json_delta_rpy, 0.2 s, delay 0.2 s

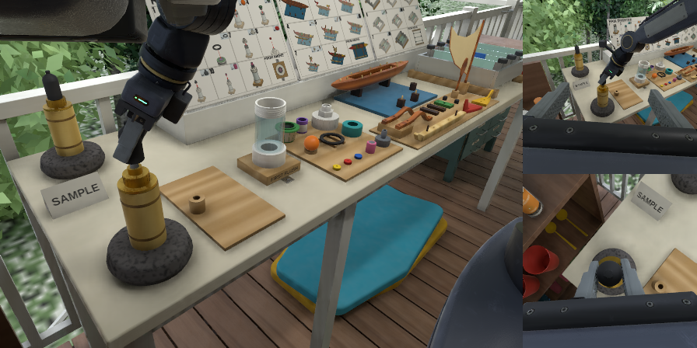R 611 -31 213, 44 25 -86, 49 -87 0, 29. L 352 181 444, 69 -67 -27, -71 -70 -4, 110. Camera 198 246 456, 47 -71 -53, -83 -56 2

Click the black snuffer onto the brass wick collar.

{"right": {"position": {"x": 0.2, "y": 0.3, "z": -4.4}, "grip": 0.01}}
